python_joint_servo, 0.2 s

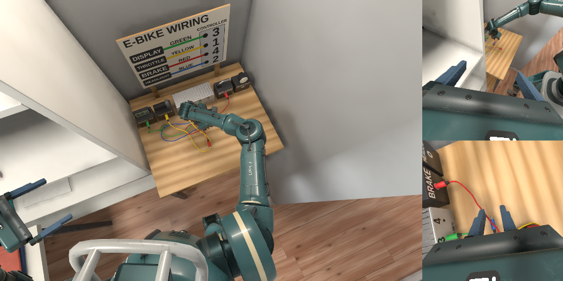R joints 77 29 -107 66 65 -88 -40, 533 -326 882, -5 -55 -83, -100 8 0, 32. L joints 32 50 17 133 -72 97 -14, 336 212 1252, 34 -75 -56, -94 -33 -13, 110. Torso joints 483. Base. Camera 159 -171 1836, 29 -10 -95, -37 -93 -1
right.servo_j([1.343, 0.515, -1.874, 1.158, 1.138, -1.544, -0.706])
right.gripper.move(0.032)
left.servo_j([0.560, 0.866, 0.302, 2.324, -1.248, 1.693, -0.242])
left.gripper.move(0.110)
torso.move(0.483)
base.move(0.000, 0.000, 0.000)

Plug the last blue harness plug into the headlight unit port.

right.servo_j([1.313, 0.535, -1.880, 1.165, 1.115, -1.500, -0.709])
right.gripper.move(0.024)
left.servo_j([0.560, 0.866, 0.301, 2.324, -1.249, 1.693, -0.241])
